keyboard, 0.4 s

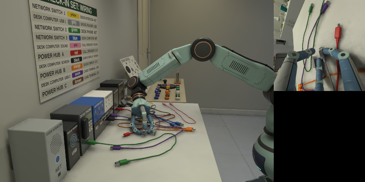R 26 359 855, 12 58 -80, -8 81 58, 27, tips 0 -22 146, 18 10 147, -18 11 146. Base. Camera 381, 0 22 98, 100 1 0

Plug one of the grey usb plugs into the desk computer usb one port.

> f8 x11 thumb 0 6 0 index -4 -1 0 middle 3 -2 0
